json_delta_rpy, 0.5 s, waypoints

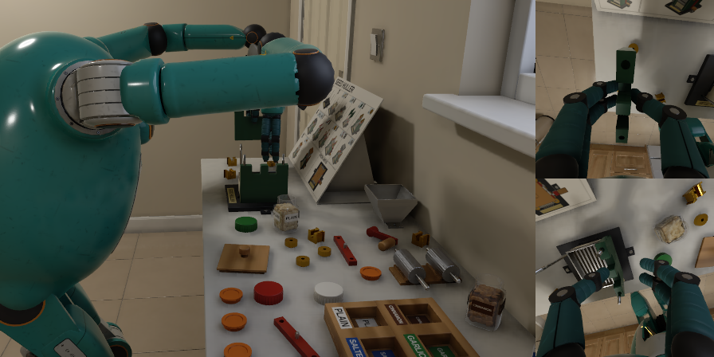R 449 -84 965, -2 -4 -100, -54 -84 5, 41, tips 0 -30 145, 12 29 147, -12 28 146. L 574 266 971, 0 0 -100, -31 -95 -1, 9, tips 0 13 145, 12 -13 146, -12 -13 147. Base. Camera -103 -1102 1284, 45 84 -32, 89 -46 2

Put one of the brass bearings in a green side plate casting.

{"right": {"position": {"x": 4.7, "y": -146.0, "z": -40.5}, "rotation": {"roll": 1.2, "pitch": -1.2, "yaw": -31.7}, "grip": 0.34, "thumb": {"thumb_x": 0.0, "thumb_y": -1.0, "thumb_z": -0.1}, "index": {"index_x": 0.0, "index_y": 1.3, "index_z": -0.1}, "middle": {"middle_x": 0.0, "middle_y": 1.1, "middle_z": -0.1}}, "left": {"position": {"x": -55.0, "y": -132.2, "z": 47.8}, "rotation": {"roll": -0.3, "pitch": 0.1, "yaw": -1.5}, "grip": 0.00, "thumb": {"thumb_x": 0.0, "thumb_y": -30.1, "thumb_z": -18.3}, "index": {"index_x": 0.0, "index_y": 25.4, "index_z": -12.4}, "middle": {"middle_x": 0.0, "middle_y": 24.4, "middle_z": -12.3}}, "base": {"forward": 0.0, "left": -0.1, "turn_left": 0.0}}
